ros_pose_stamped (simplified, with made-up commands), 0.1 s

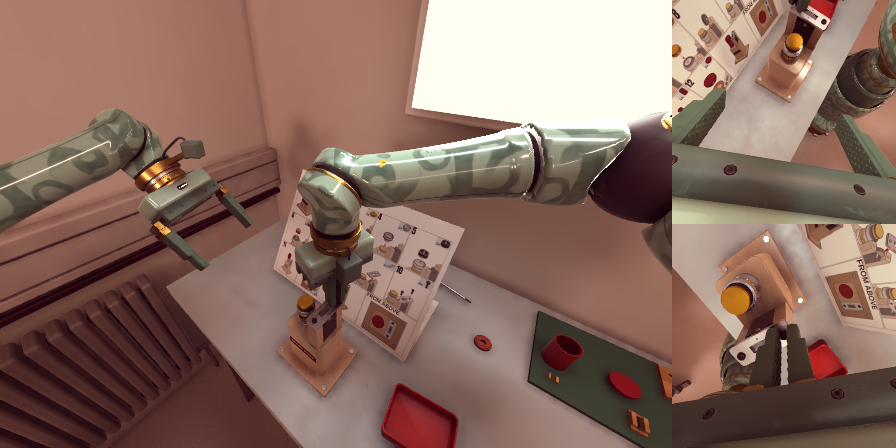R 445 13 191, 0 1 -100, 57 -82 0, 8. L 505 209 261, -19 -62 -76, -96 29 0, 110. Base. Camera 173 3 542, 81 3 -59, 3 -100 0
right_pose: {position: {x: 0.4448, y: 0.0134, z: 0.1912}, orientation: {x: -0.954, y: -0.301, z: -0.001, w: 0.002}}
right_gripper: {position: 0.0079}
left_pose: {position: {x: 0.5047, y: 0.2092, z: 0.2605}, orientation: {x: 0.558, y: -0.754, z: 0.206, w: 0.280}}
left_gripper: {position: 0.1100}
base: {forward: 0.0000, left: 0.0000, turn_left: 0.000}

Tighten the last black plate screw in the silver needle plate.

right_pose: {position: {x: 0.4454, y: 0.0135, z: 0.1917}, orientation: {x: -0.993, y: -0.121, z: -0.001, w: 0.002}}
right_gripper: {position: 0.0000}
left_pose: {position: {x: 0.5046, y: 0.2093, z: 0.2605}, orientation: {x: 0.558, y: -0.754, z: 0.205, w: 0.279}}
